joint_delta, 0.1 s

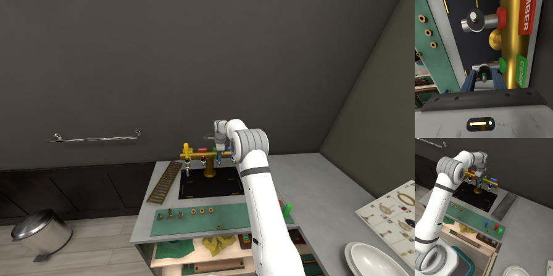R joints -15 48 66 0 66 -84, 710 179 227, 0 0 -100, 99 16 0, 36. Torso joints 552. Base. Camera 13 162 806, 84 11 -53, 13 -99 0

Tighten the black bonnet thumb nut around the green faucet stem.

R500500500499500226500 B500500500
